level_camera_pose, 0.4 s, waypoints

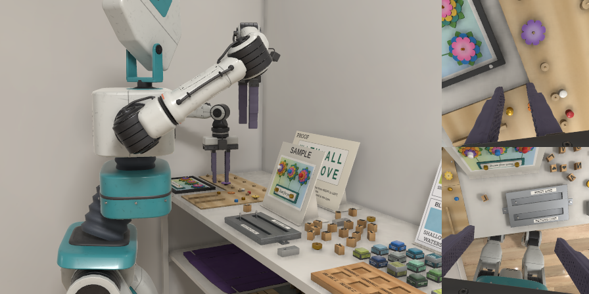R 80 144 1433, 0 100 0, 16 0 -99, 128. L 0 404 1814, 1 100 0, 98 -1 22, 36. Base. Camera 448, 0 15 99, 100 0 0
R520536608500600500516500401128 L500601704501600500598499522036 B500500500

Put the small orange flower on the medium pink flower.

L510603693501600500599499514036
